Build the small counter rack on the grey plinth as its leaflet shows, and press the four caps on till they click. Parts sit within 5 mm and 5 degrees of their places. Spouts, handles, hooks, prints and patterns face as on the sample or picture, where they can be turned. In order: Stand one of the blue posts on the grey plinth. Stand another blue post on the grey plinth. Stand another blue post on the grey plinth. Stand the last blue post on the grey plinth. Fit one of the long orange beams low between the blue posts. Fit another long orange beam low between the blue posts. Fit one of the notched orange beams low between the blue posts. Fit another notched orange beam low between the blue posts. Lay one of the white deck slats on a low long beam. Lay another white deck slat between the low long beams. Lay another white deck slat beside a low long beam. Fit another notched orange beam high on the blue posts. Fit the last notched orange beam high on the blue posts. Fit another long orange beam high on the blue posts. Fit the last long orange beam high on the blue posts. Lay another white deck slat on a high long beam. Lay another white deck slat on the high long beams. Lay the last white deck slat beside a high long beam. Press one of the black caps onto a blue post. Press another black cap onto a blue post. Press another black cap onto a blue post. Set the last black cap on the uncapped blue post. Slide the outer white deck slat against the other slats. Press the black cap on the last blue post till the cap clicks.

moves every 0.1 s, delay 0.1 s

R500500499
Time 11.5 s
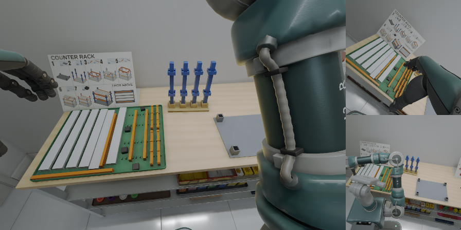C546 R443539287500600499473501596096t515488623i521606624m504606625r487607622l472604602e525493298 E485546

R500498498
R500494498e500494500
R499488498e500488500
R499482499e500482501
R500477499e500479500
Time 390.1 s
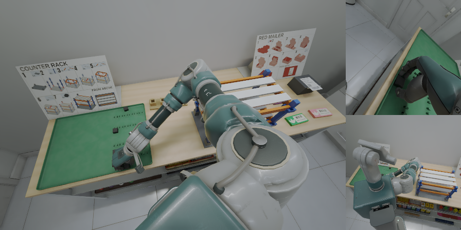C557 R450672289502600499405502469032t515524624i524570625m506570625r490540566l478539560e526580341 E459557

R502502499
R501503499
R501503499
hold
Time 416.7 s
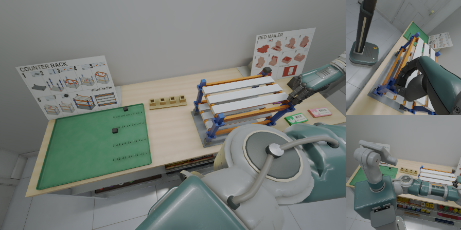C557 R630605338499600499403498474020t515529624i524564625m506564625r490543556l478542551e617547278 E459557

R499514500
R500517501m499482492
R500518501
R501518501
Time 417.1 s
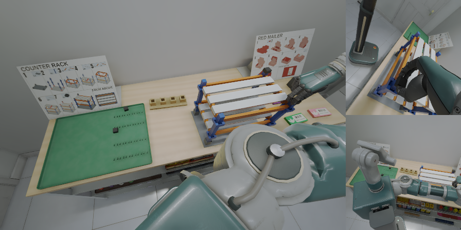C556 R630606339498600499403498474020t515528624i523563624m506563624r490543556l478542551e618548280 E459557

R501518501
hold
hold
R501511501
R501505501
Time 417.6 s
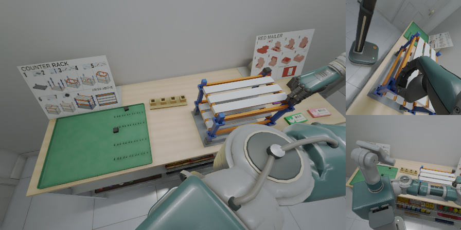C556 R630606339499600500403499474020t515528623i523562624m506562623r490543556l478542551e618548281 E459557

R500501501
R499497500t503530489i498486496m499487495
R498497498t501510498i499495499m500495499
Rt500499500i500500499m500500499
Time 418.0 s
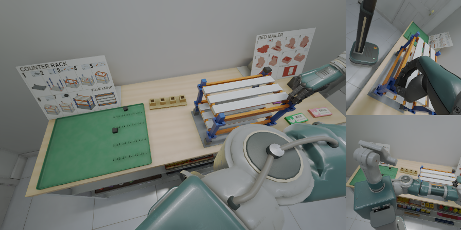C557 R630605338499600499403498474020t515528624i523563625m506563624r490543556l478542551e616548279 E459557

Rt500498500i500500499m500500499
Rt500499499i500501499m500501499
Rt500499499i500502500m500502499
Rt500495500i500506501m500505500r500499501l500499501
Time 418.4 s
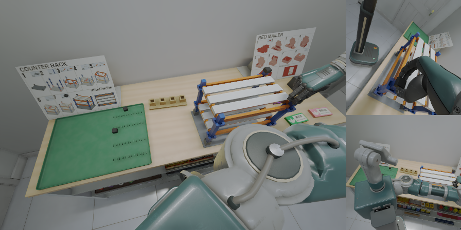C557 R629605338499600499403499474025t515525624i523565624m506565624r490543556l478542551e616547278 E459557

Rt500494501i500507501m500507501r500500503l500500503
Rt500496501m500506501r500499504l500499504
Ri501503500r500497505l501497504
R498499500r500497504l501498505
